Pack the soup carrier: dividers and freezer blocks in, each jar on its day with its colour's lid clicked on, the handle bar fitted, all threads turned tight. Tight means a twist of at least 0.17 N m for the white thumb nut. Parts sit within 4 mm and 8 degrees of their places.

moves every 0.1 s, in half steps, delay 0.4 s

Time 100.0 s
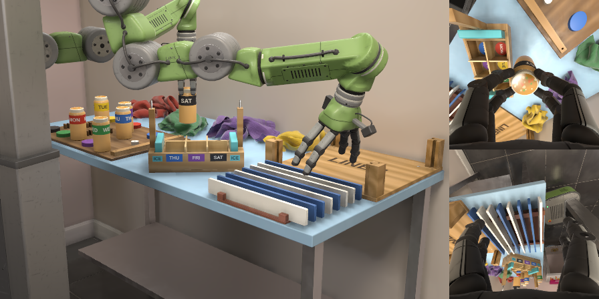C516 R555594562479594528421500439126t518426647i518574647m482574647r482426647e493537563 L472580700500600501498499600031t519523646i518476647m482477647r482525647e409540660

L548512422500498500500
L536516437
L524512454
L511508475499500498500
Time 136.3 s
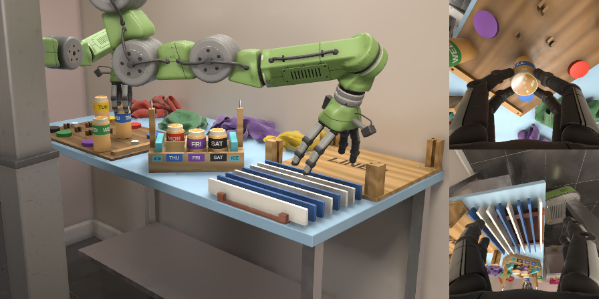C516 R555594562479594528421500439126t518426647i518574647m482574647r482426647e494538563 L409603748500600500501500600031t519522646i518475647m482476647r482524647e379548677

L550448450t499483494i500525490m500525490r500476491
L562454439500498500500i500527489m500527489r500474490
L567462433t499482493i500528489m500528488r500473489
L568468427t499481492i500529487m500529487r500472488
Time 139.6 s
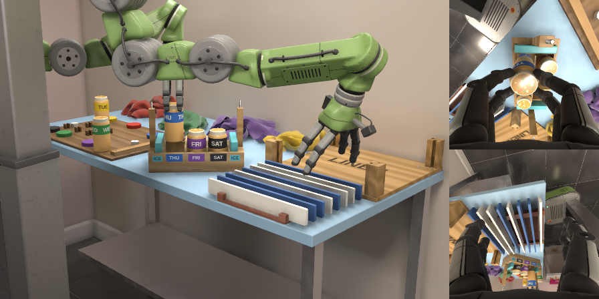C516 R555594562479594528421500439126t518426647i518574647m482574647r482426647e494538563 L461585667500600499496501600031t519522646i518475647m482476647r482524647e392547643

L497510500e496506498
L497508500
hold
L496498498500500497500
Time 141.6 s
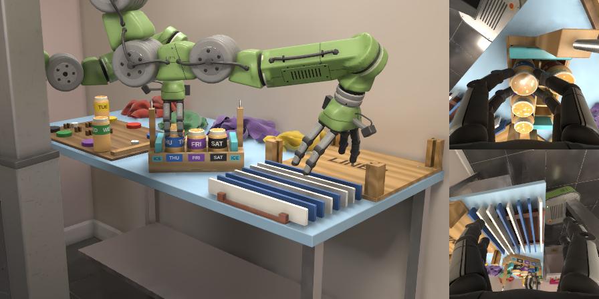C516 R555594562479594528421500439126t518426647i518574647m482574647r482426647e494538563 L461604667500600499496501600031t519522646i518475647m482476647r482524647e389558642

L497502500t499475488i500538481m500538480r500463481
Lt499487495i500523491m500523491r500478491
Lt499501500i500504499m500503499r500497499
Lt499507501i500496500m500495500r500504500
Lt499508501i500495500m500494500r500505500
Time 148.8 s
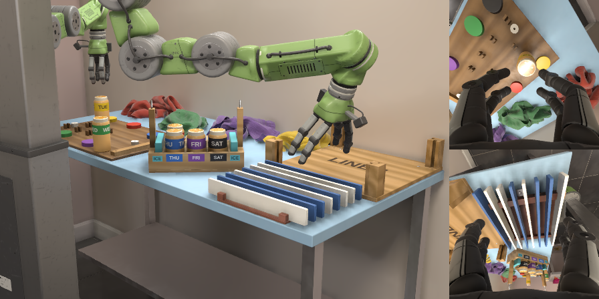C516 R555594583479594527421500439126t518426647i518574647m482574647r482426647e494538584 L380587798500600500502500600047t518531647i518469647m482469647r482531646e369528721

L497532500
R499498506 L497538502
L496534501
L495522496
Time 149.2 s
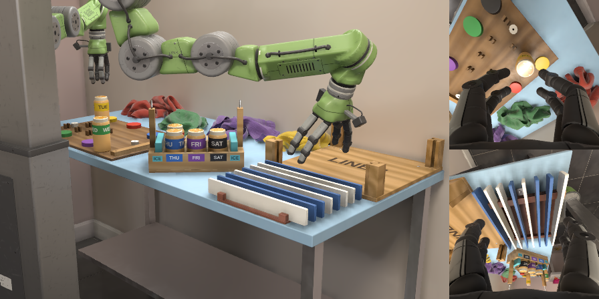C516 R555594582479594528421500439126t518426647i518574647m482574647r482426647e494538583 L380586797500600500502500600047t518531647i518469647m482469647r482531646e369529720

L497510495
L498500497
hold
hold
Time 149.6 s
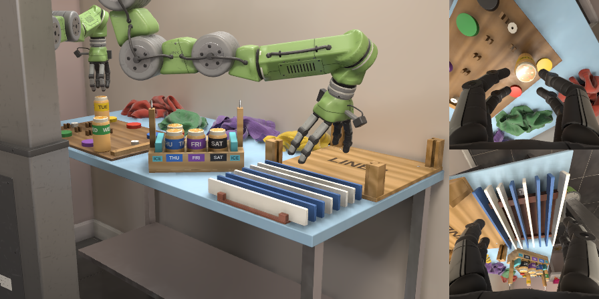C516 R555594583479594527421500439126t518426647i518574647m482574647r482426647e494538583 L380594797500600500502500600047t518531647i518469647m482469647r482531646e369532720

hold
hold
L497498500
L494498499
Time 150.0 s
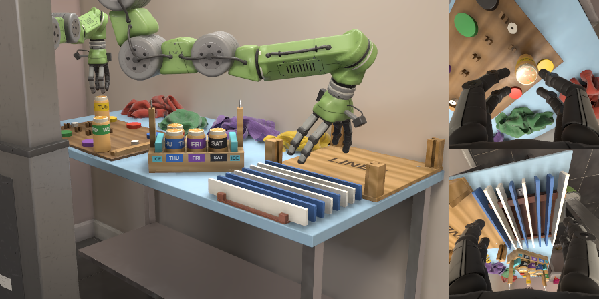C516 R555594582479594528421500439126t518426647i518574647m482574647r482426647e494538583 L380595796500600500502500600047t518531647i518469647m482469647r482531646e369533720

hold
hold
L499498498
hold
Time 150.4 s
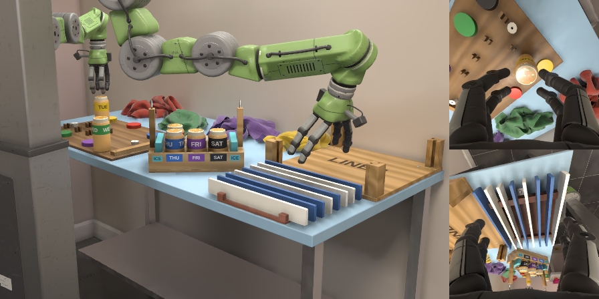C516 R555594582479594528421500439126t518426647i518574647m482574647r482426647e494538583 L380595797500600500502500600047t518531647i518469647m482469647r482531646e369533720

L500504500
L500514500
L497524500
L497532500
L497530500
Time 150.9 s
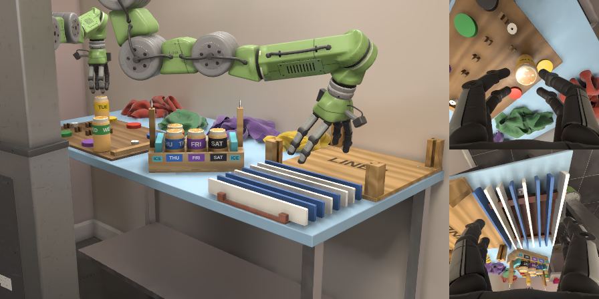C516 R555594582479594528421500439126t518426647i518574647m482574647r482426647e494538583 L379595797500600500502500600047t518531647i518469647m482469647r482531646e369533720

L499524498
L498516497
hold
hold
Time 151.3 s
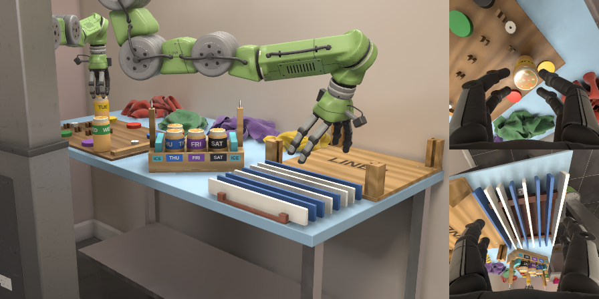C516 R555594582479594528421500439126t518426647i518574647m482574647r482426647e494538583 L379601797500600500502500600047t518531647i518469647m482469647r482531646e369535721

hold
Lt500494500i500505500m500505500r500495500
hold
Lt500494500i500505500m500505500
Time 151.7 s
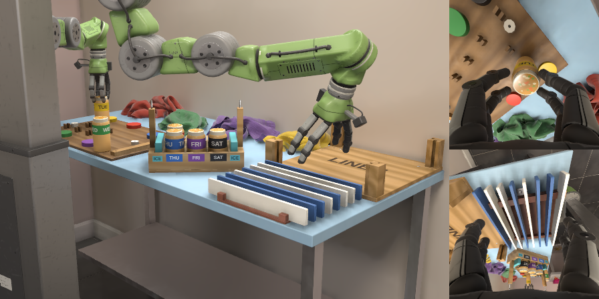C516 R555594582479594528421500439126t518426647i518574647m482574647r482426647e494538583 L379603797500600500502500600047t518531647i518469647m482469647r482531646e369537720

Lt500499500i500505500m500505500r500495500
Li500505500m500505500r500496500
Li500505500m500505500r500495500
Li500505500m500502500r500501500
Lt500498499i500501499m500502499r500498499
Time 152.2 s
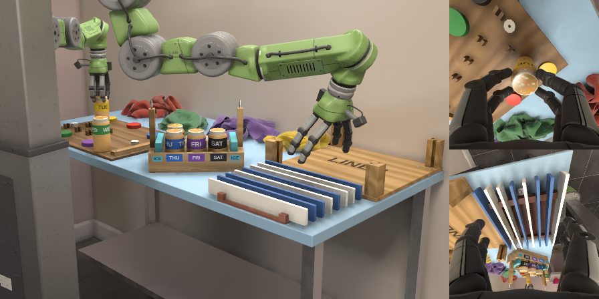C516 R555594582479594528421500439126t518426647i518574647m482574647r482426647e494538583 L379603797500600500502500600037t518526647i518473647m482473647r482527646e369537720

Lt500487496i500516494m500517494r500483494
Lt500476491i500530486m500532486r500467487
Lt500471487i500540479m500541478r500458479
Li500539478
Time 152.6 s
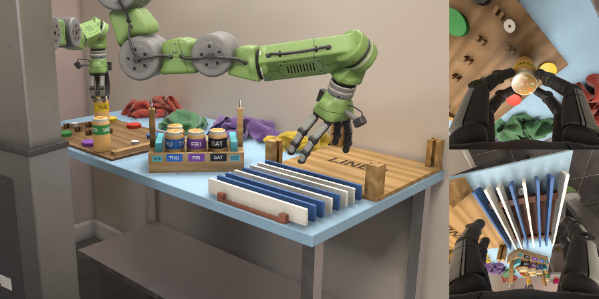C516 R555594582479594528421500439126t518426647i518574647m482574647r482426647e494538583 L379603797500600500502500600033t518526647i518477647m482476647r482525647e369537720

L497502500
Li500538479
Li500537480
Lm500538479
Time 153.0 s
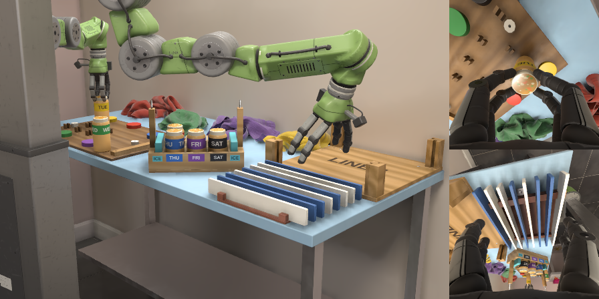C516 R555594582479594528421500439126t518426647i518574647m482574647r482426647e494538583 L380603797500600500502500600026t519521646i518480646m482479646r482524646e369536721

hold
L499494498
L498480497
L504464492
L514456482
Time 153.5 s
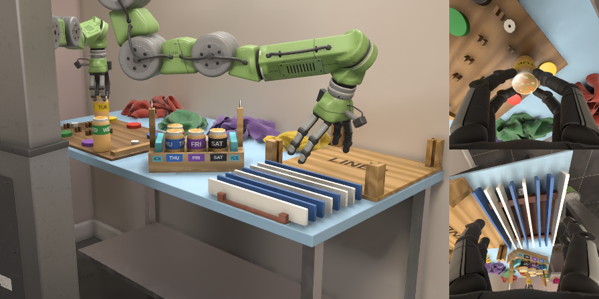C516 R555594582479594528421500439126t518426647i518574647m482574647r482426647e494538583 L379603797500600500502500600025t519521646i518480645m482480646r482523646e369536721

L533454467
L550460450
L564468435500498500500
L571474427
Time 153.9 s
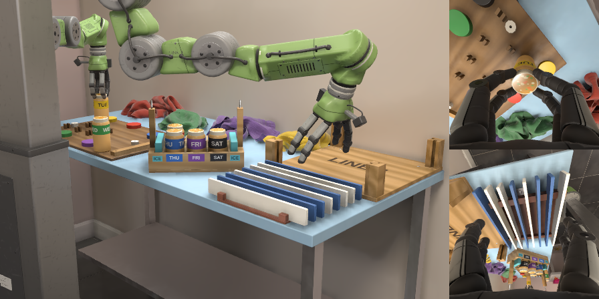C516 R555594583479594527421500439126t518426647i518574647m482574647r482426647e494538583 L380599796500600500502500600025t519521646i518480645m482480646r482523646e369535719

L574476425
L576478424
L576480424
L575484422e525500455
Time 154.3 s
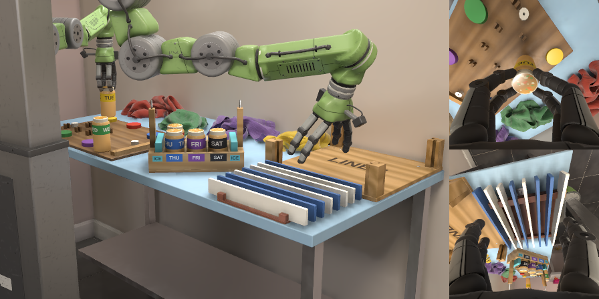C516 R555594582479594528421500439126t518426647i518574647m482574647r482426647e494538583 L390592787500600501501499600025t519521646i518480645m482480646r482523646e373537711

L575486422499498498500
L575486422
L575486422
L573486424i501537480m501538478r501460478
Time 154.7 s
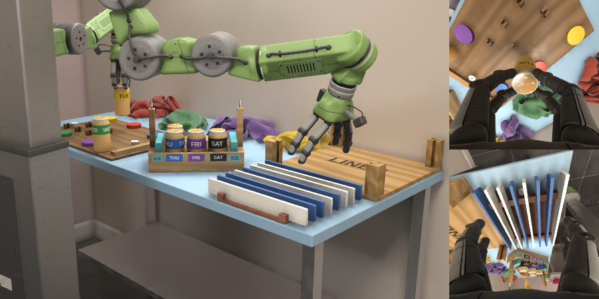C516 R555594582479594528421500439126t518426647i518574647m482574647r482426647e494538583 L407587771500600501501499600025t519521646i518480645m482480646r482523646e378540700

L573488424498498501500i501537480m501538478r501460478
L573488424i501537480m501538478r501460479
L572486422i501537480m501538478r501460479
L570488423499500498500i501537480m501538478r501460479
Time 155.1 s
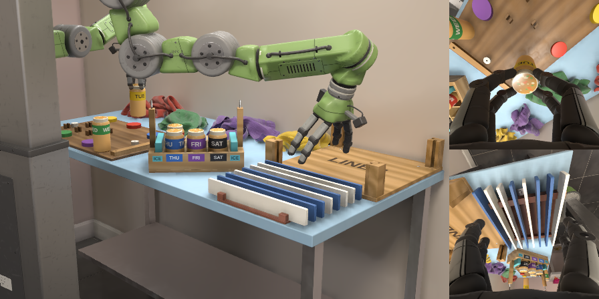C516 R555594582479594528421500439126t518426647i518574647m482574647r482426647e494538583 L425584752500600501500499600025t519521646i518480645m482480646r482523646e384541688

L570486423i501537480m501538478r501460479
L569486421499498498500i501537480m501538478r501460479
L571488420i502537480m501538478r502460479
L569492421i502537480m502538478r502460479
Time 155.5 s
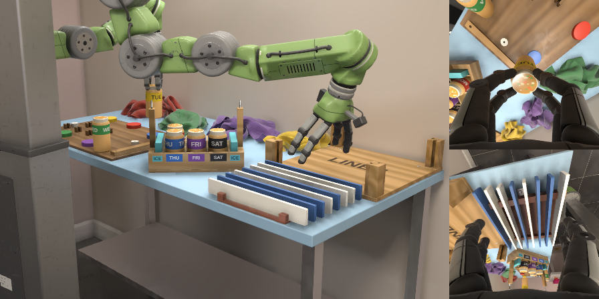C516 R555594582479594528421500439126t518426647i518574647m482574647r482426647e494538584 L442582735499600501499499600025t519521646i518480645m482480646r482523646e390541682

L568492420i502537480m502538478r502460479
L566494417i502537480m502538478r502460479
L560496416499498498500i502537480m502538478r502460479
L555500415i502537480m502538478r502460479
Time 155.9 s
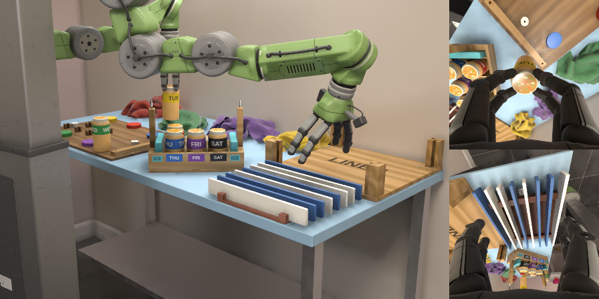C516 R555594582479594528421500439126t518426647i518574647m482574647r482426647e494538584 L458580718500600501498499600025t519521646i518480645m482480646r482523646e398540676

L539504416t498475488i502537480m502538478r502460479
L520508422i502537480m502538478r502460479
L504512436i502537480m502538478r502460479
L492512454499498498500i502537480m502538478r502460479
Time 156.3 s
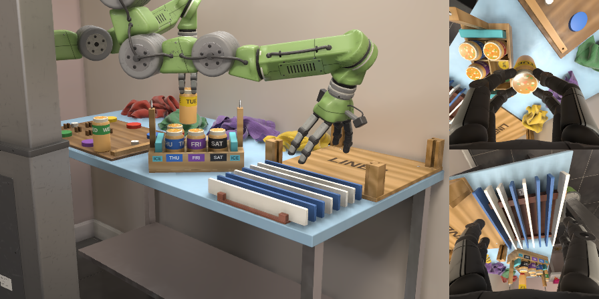C516 R555594582479594528421500439126t518426647i518574647m482574647r482426647e493538584 L471579702499600501497499600025t519521646i518480645m482480646r482523646e404540672

L490506473i502537480m502538478r502460479
L494502487i502537480m502538478r502460479
Li502537480m502538478r502460479
Li502537480m502538478r502460479
